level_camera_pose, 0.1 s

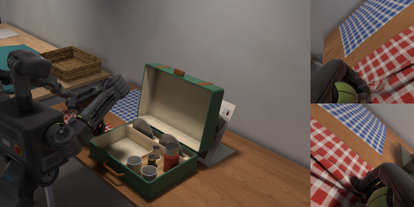R -302 1006 1632, 0 100 1, 74 -1 67, 19, tips 15 29 124, 21 61 125, 4 65 125, -13 67 123, -30 69 111. L -450 980 1803, -2 100 1, -74 -1 -68, 0, tips 15 -38 125, 21 -53 126, 4 -49 126, -13 -47 122, -27 -49 110. Base. Camera 1021, 0 46 89, 100 -1 0
R425752658500600501574499567019t500500500i500500500m500500500r500500500l500500500 L387745701498600501426499432000t500500500i500500500m500500500r500500500l500500500 B500500500

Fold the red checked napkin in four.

R425753658500600501575499567056t500482499i500523499m500520499r500513499l502512498 Lt502480492i499510496m501507497
